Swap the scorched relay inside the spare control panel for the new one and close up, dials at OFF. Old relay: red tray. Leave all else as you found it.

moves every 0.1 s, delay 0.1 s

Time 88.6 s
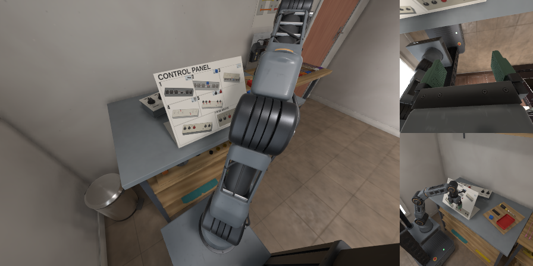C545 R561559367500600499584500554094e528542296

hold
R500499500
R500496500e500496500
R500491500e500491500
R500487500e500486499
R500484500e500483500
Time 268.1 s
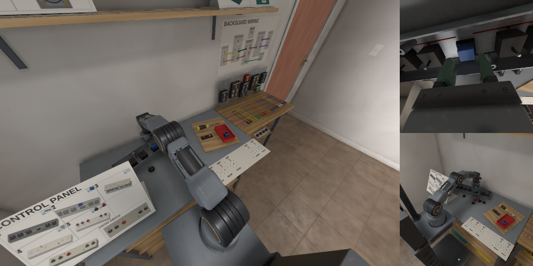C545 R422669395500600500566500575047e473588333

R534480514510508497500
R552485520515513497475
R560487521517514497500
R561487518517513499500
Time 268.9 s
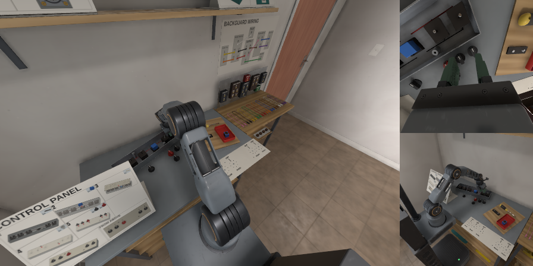C545 R466655407507592539586475545022e495561326

R564492503513510507500
R564495500512509509500
R563497496510509511500
R557499493508508511500
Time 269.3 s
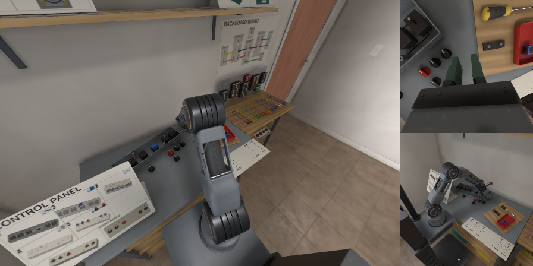C545 R489653407502586552593479531022e508553320

R548499492507507510500
R535500493505505508500
R519501496502503504500
R507500499
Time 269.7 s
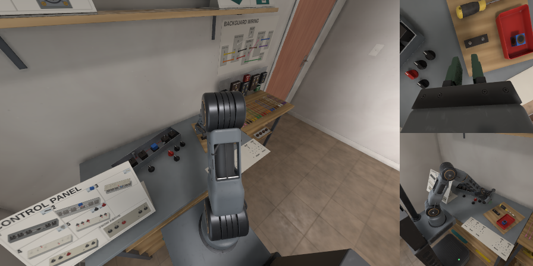C545 R507653404495581559597490522022e515550317

hold
hold
R489493507505496505500
R485489511509494509500
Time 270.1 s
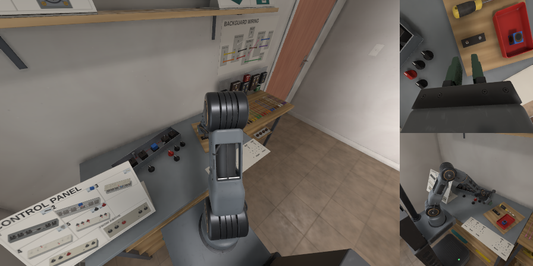C545 R508653404495580559597490522022e516550317

R515497499505501507500
R553509484499511503500
R569512477500514507500
R565509478505513512500
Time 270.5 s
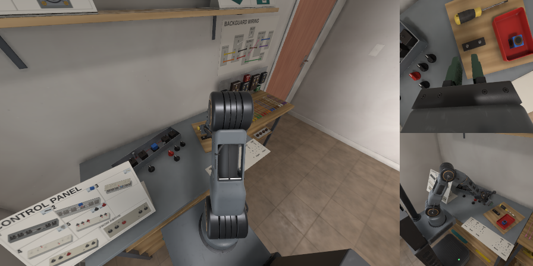C545 R518653402491576564599498516022e522549316

R558509477507512517500
R554510475506512520500
R550512473504511522500
R546514471504510524500
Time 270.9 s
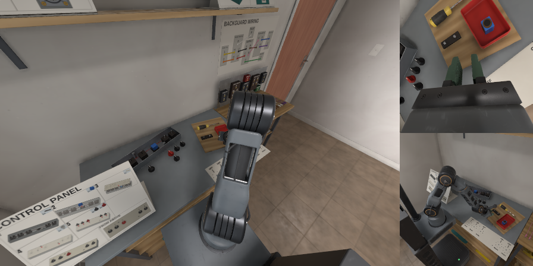C545 R541656392484567572597523499022e536551315

R542516469504509526500
R540517467503509528500
R538517466503509531500
R536519464504508533500
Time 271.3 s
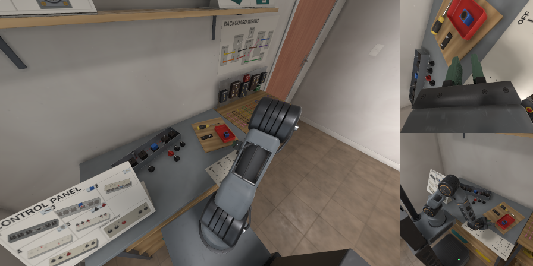C545 R559663379470555578580559489022e555558315

R534519464505506534500
R532519462506504534500
R529519462506501533500
R526519463506498532500
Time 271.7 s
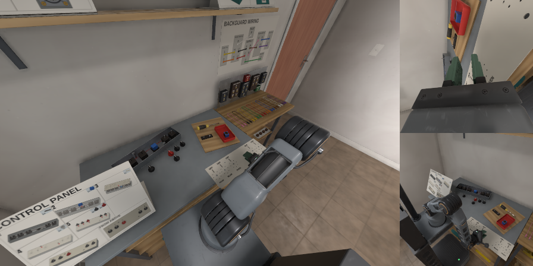C545 R572670364455530584541591489022e578576309

R524519464507495529500
R522520467507494526500
R512524482504496516500
R501528499
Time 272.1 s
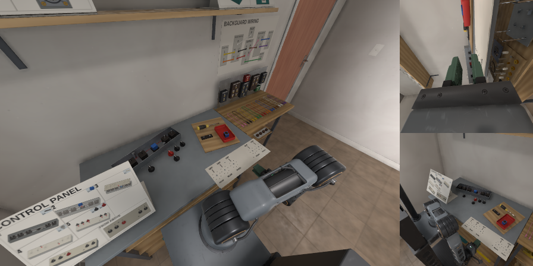C545 R582678350443502582502600499022e591597302

R493525510
R492518512500500499500
R495509508
hold
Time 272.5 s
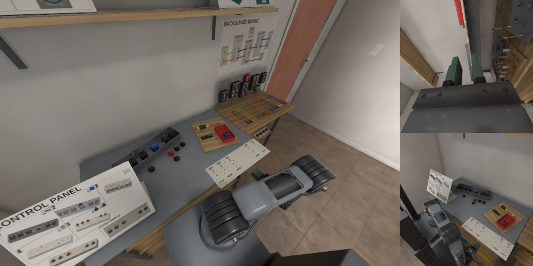C545 R580687353443501582500600500022e591604305

hold
hold
R494502506
R489504512501500501500
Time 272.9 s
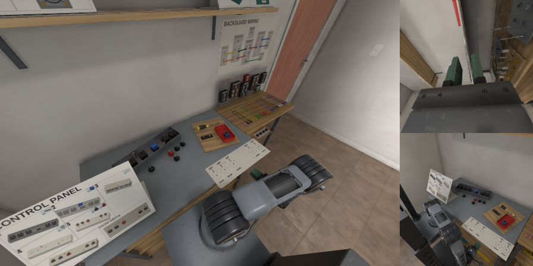C545 R578688355443501582501600500022e591604306

R488504514
R491502513
R492500511
R492500511
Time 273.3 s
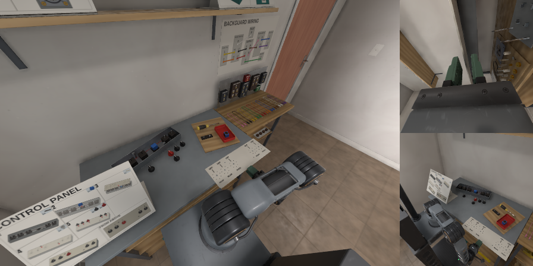C545 R575689359443500582500600500022e589606311

R495500507
hold
hold
R500500500500500500478
hold
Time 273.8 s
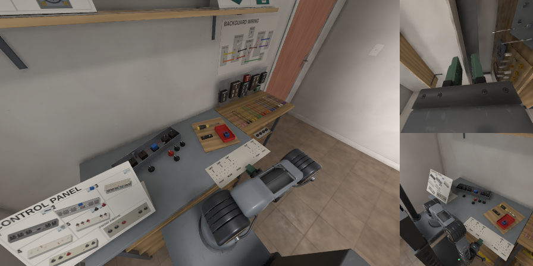C545 R574689361443500582500600500022e588606313

hold
hold
hold
hold
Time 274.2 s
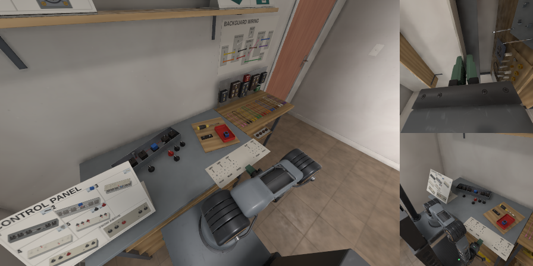C545 R574689361443499582499600500003e588605313

R500501500
R500500500
R500497500501500499500
R500483500
R500467500
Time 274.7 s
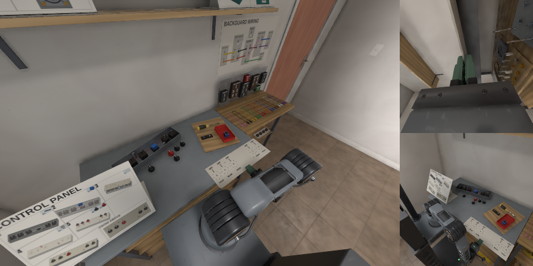C545 R573688361443500582499600500003e588603312

R500459500
R497460503
R488469515
R477479527
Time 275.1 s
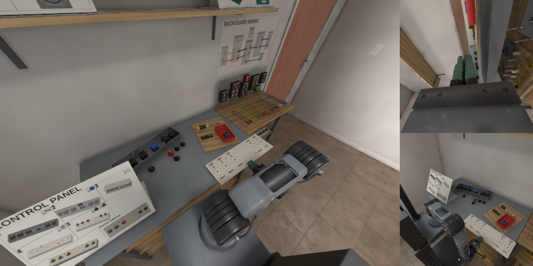C545 R572671364443500582500600500003e583588313

R469487537501499501500
R466490541501498501500
R465492543502498501500
R464492544502498501500
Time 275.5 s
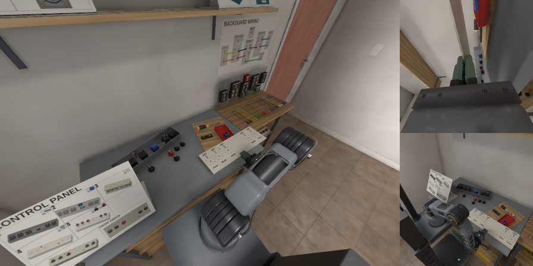C545 R560667377442500582500600500003e572585325

R464492543
R463492540
R460492535501498501500
R457493530
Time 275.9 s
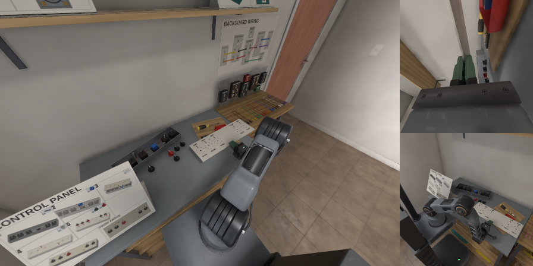C545 R545665395441500581500600500003e559583335

R453495522502497500500
R449497515502497500500
R446498508501497501500
R443499504501497501500
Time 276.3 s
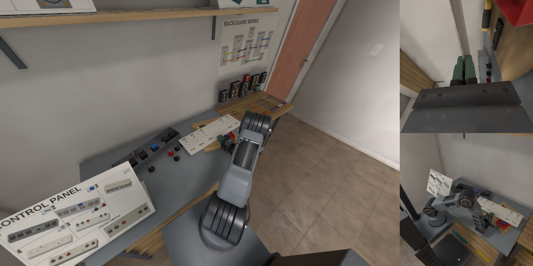C545 R525663403439500579500600500003e545582342

R442499502501497501500
R442499502501496501500
R444498501501496501500
R444499499501496501500
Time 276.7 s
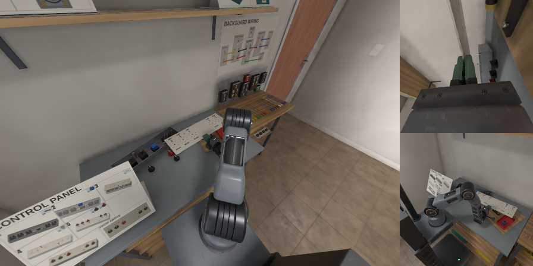C545 R501663404436500577500600500003e528581346

R445499495501497501500
R447499491501497501500
R449499486501496501500
R450499482501496501500
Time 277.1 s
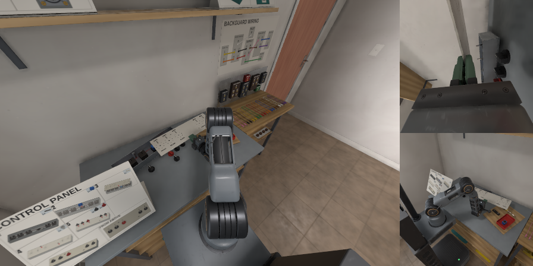C545 R477663401433500574500600500003e512580346

R451500479501496501500
R452499478501496501500
R453500477501496501500
R453499477501496501500
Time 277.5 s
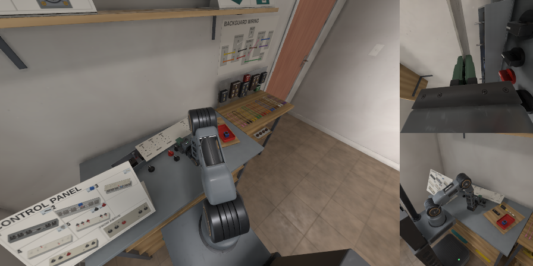C545 R457664392430500571500600500003e497580342

R452500477501496501500
R453500477501496501500
R453500477501496501500
R455500478500496501500
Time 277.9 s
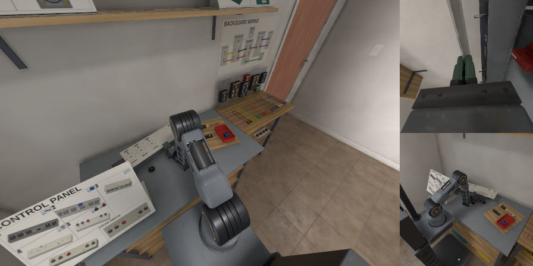C545 R440664384427499568500600500003e482581336

R468506484
R483512491501498501500
R495511498
hold
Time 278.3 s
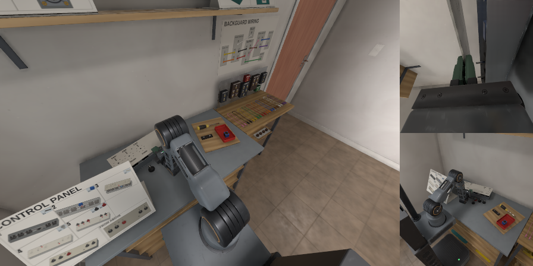C545 R428668378425500566500600500003e475585333

hold
hold
hold
R500501499
R500504498
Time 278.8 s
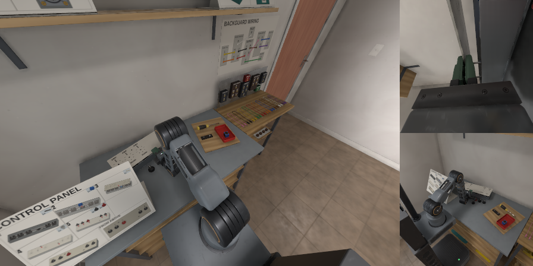C545 R428668378424500566500600500003e475585333

R499506499
R500506500501499501500
R500507500
R501507500501500501500
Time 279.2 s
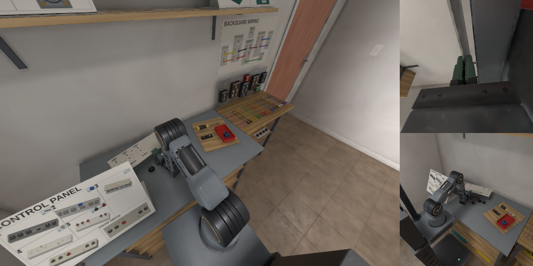C545 R428671378424499565499600500003e475588334

R500504500
R500501499
hold
hold
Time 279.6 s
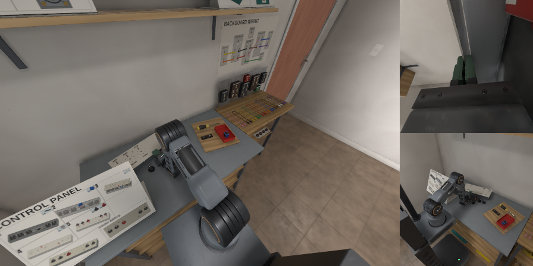C545 R428673378424499565499600501003e474589335

R500503499
R500505499
R500507499
R500509499499500499500
R500510499
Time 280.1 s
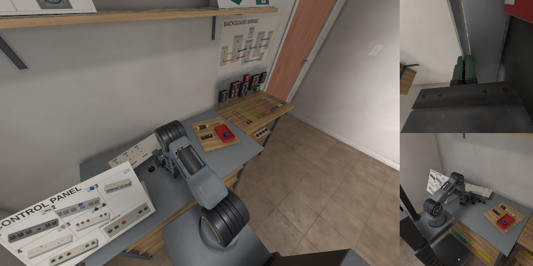C545 R428673378424496565497600502003e473591335

hold
hold
hold
R500501500500500499519
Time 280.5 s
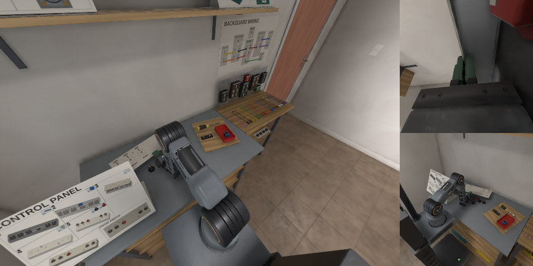C545 R428675378424499565499600500003e473592335

hold
hold
hold
R500499500
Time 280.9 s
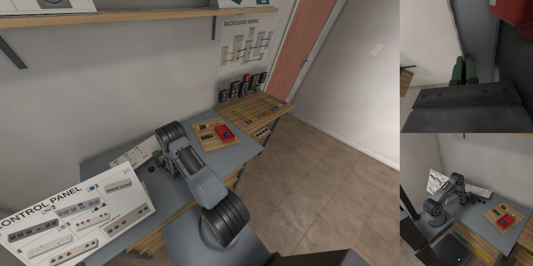C545 R428676378424500565500600500014e474591335

R501499500500500500500
R501499499
R505500495
R510500491
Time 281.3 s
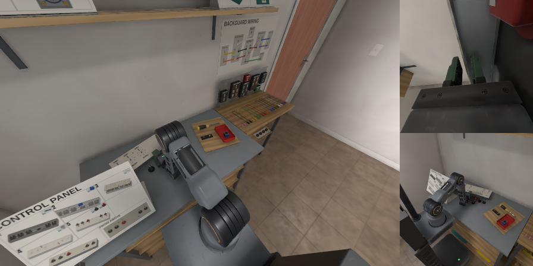C545 R429675377424500565500600500022e474591335

R514499489
R514495489
R514485489
R514475493501501498500
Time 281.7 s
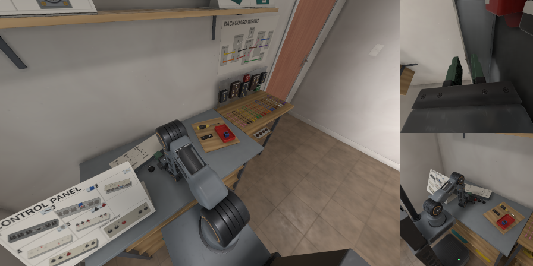C545 R434674373424500565500600500022e476588335

R519478516504505485500
R524487541506509471500
R532493556506510462500
R537495557504509460500
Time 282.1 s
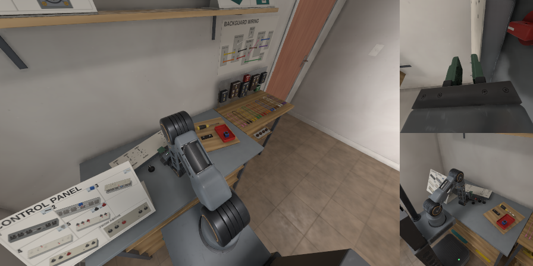C545 R442666382432515572527596505022e486573333

R543497556501508460500
R547499553498506461500
R551501549495503462500
R553502544491501465500
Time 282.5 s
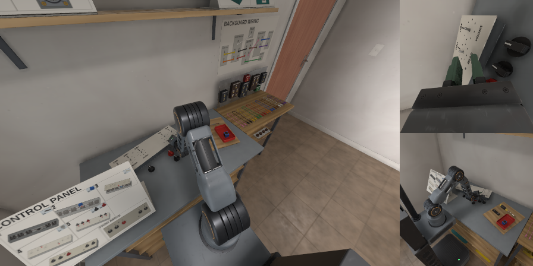C545 R460666405457546577575566502022e498566332

R553503539487500470500
R553505534483501475500
R552506528479505482500
R551507523477508488500
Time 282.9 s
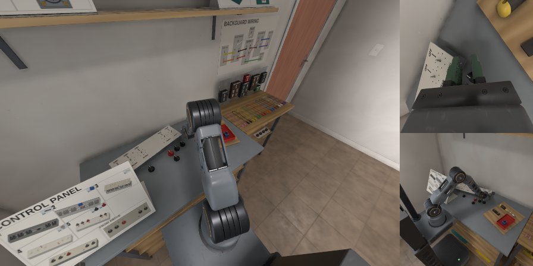C545 R482667421481573565595530493022e506567335

R552507518476504489500
R553509514475498487500
R549510508474490488500
R543511504473484490500
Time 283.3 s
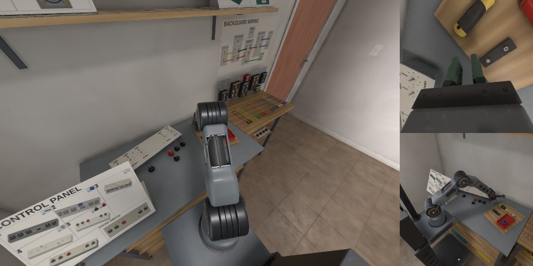C545 R503671428498593536598509484022e513575343

R537511500474481494500
R531512497476481497500
R518515497485488499500
R507517499
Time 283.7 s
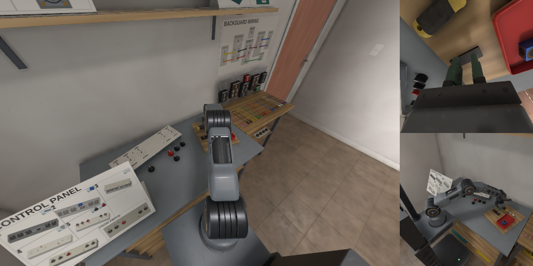C545 R518675428500600502600500508022e519590351

R500513499
R500507499500500500500
R500503500
hold
